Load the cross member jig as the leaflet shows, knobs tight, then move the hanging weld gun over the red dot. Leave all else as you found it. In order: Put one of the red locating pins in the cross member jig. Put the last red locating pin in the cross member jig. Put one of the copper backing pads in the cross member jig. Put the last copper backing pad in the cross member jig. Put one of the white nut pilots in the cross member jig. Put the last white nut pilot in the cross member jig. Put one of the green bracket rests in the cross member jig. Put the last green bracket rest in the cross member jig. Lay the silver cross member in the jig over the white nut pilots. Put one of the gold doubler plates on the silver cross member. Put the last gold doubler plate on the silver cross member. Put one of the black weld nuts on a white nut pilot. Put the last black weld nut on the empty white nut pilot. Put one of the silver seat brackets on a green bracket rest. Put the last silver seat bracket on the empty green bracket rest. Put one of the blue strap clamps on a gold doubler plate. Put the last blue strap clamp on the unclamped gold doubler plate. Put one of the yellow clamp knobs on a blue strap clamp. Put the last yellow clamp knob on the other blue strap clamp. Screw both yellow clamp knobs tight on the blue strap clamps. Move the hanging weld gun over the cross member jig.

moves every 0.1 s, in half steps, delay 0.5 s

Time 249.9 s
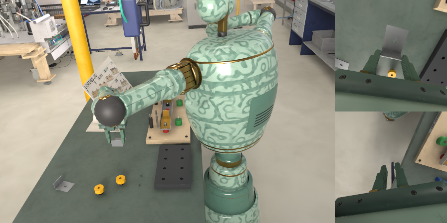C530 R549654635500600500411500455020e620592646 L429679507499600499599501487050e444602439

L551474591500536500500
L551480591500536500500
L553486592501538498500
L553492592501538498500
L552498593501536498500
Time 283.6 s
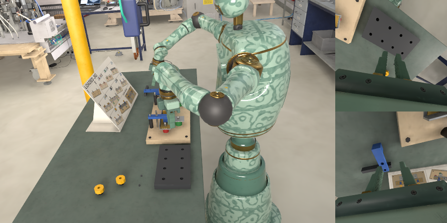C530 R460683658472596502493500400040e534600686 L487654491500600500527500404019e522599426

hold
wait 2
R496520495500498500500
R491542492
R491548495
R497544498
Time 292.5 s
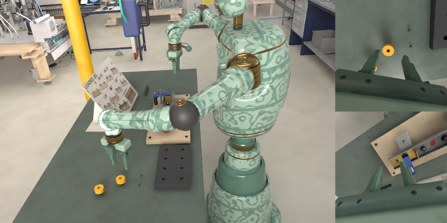C530 R497655630500600500467500405040e540591688 L434687471501600500587499451053e499614444

L506544494497494501500
L506548494499496502500
L502544497
L501542498
L500536500
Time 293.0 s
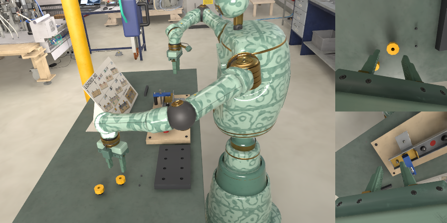C530 R497655630500600500467500405040e540591688 L432688470500600500589500454053e498615446

L500520500
hold
hold
hold
hold
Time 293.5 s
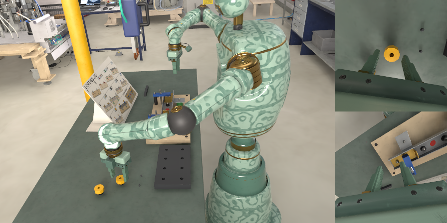C530 R497655630500600500467500405040e540591688 L433700469499600499590500457053e498621448

L502500501500498500460
L502500501500500500460
L500498500500500500460
L500498500500500500490
L502498501500500500490
L503500499500500500490
hold
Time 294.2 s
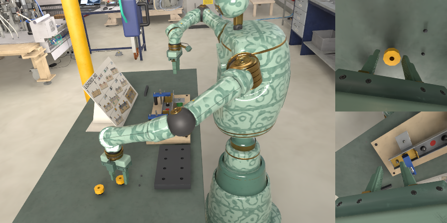C530 R497655630500600500467500405040e540591688 L433703469499600499590500457051e498622448

L500498500
L500498500
hold
hold
L502466501
L510432503500504500500
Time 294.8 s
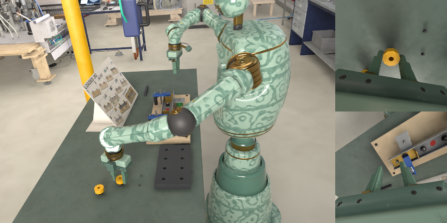C530 R497655630500600500467500405040e540591688 L433703469499600499590500457037e498622448

L532420512500514500500
L555422521500524500500
L571432526500532500500
L579442528499536497500
L582446530499536497500
L581446532499536497500
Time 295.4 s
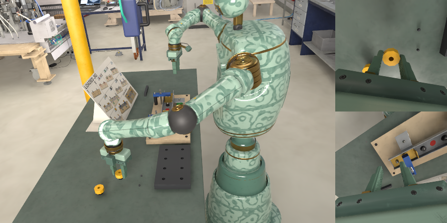C530 R497655630501600500467500405040e540591688 L434694470499600499589501455037e499618446

L581446532499536497500
L583444533501538498500
L584444531501538498500
L582446530499536497500
L578448530499536497500
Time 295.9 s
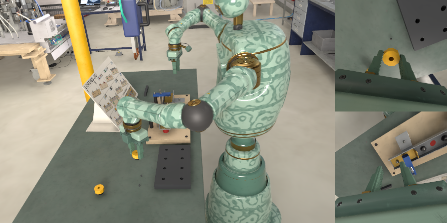C530 R497655630501600500467500405040e540591688 L454677478498600499571501430037e509608434

L573450529499534497500
L557462522499526497500
L539476513499518497500
L519488507
hold
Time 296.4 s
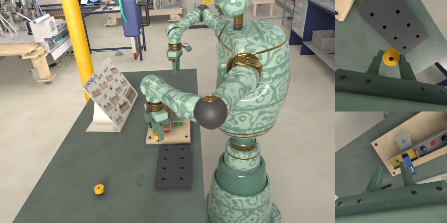C530 R497655630501600500467500405040e540591688 L476661486498600499543500410037e518603428

L502498501
hold
hold
hold
B500501505
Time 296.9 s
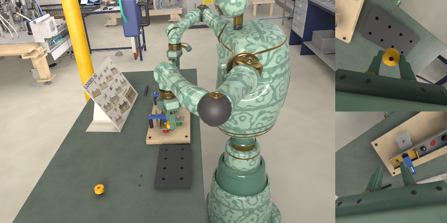C530 R497655630500600500467500405040e540591688 L487654490500600499527499404037e521600426

B501505518
B501510535
B501515549
B501517557
B501517558
B501515552
L501498503500502500500 B501512540
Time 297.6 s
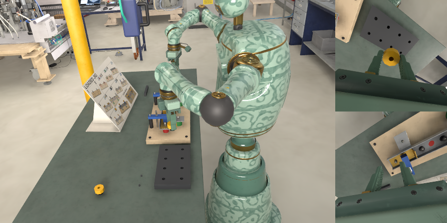C530 R495655628500600499470500405040e537591686 L489654488500600499529499404037e524600424

B501507523
B501504512
B502505519
B504510535
B505514549
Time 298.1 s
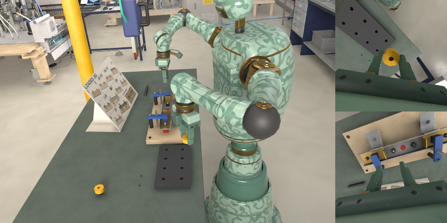C530 R481655601501600500489500401040e511590667 L503654463500600499548500412037e550600408

B505516557
B505516558
B505514551
B504511539
B503506522
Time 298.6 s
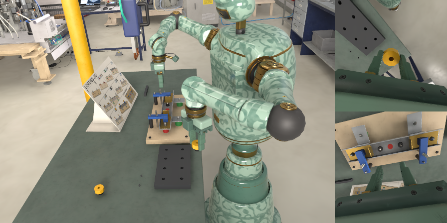C530 R476655588501600499499499400040e498591656 L511654453500600499556499417037e563600402

B502504512
B503505520
B506509536
B509512550
B510514557
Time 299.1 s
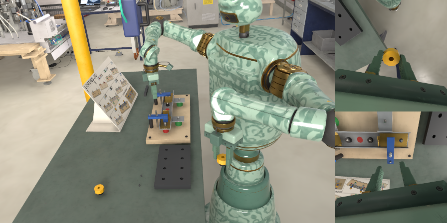C530 R469655559501600500518500402040e477590631 L529654433500600500571500429037e590600394

B510514558
B509512551
B506509536
B503505519
B503503513
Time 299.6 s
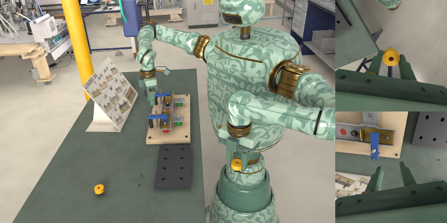C530 R465655542501600500530500405040e466591614 L540654424500600499578499438037e605600392

B505504522
B509507538
B512510551
B513511558
B513511558
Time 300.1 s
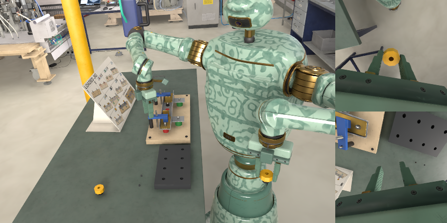C530 R465655517500600500544500410040e454590589 L557654412500600500587500451037e627600392

B511509549
B508507536
B504504518
hold
hold
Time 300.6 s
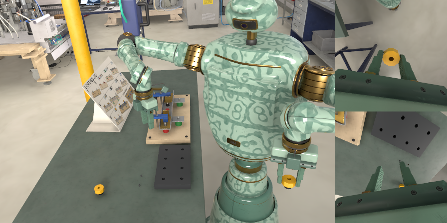C530 R465655494500600500558500419040e444591563 L573654404500600500594500465037e645600395

hold
hold
hold
hold
hold
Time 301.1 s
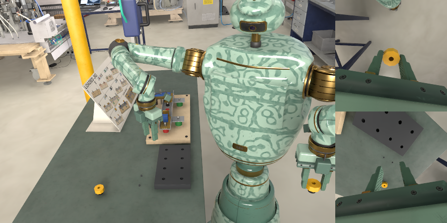C530 R469655477500600501566500425040e439590544 L586654401500600500597500476037e658600399

R474514494500508500512
R446532482500518500500
R429542479500522500500
R421546476500524500500
R416546476499526502500
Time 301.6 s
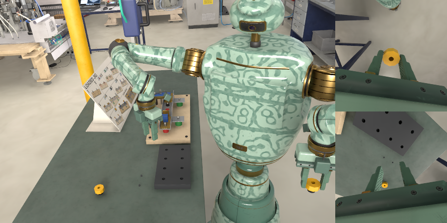C530 R469655478500600500566500425040e439591544 L585654401500600500597500475037e658600399

R415548475499528502500
R418548474499528502500
R416548473501526503500
R416546473501526503500
R418546474499526502500
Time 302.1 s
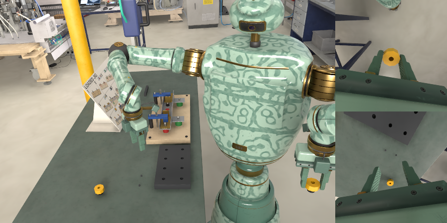C530 R454663473501600500554500416052e439594543 L585654401500600500597500475037e658600399

R419546475499526502500
R424542479499524502500
R441532482498518503500
R460520488498514503500
R480510495
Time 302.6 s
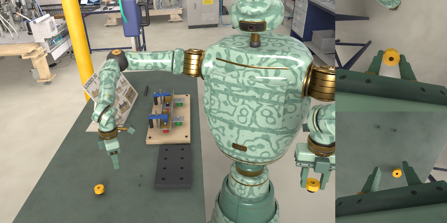C530 R431676466501600501531501405052e437599534 L585654401500600500597500475037e658600399

hold
hold
R502498501500500500500
hold
R501502498
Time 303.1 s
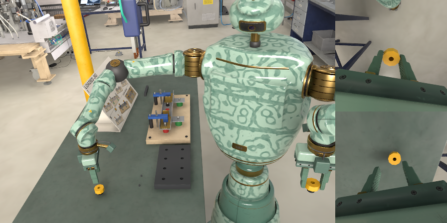C530 R413687460500600500511500401052e438605523 L585654401500600500597500475037e658600399

R507518492
R513536487501498498500
R511544490
R505544496
R503540499
R501536503
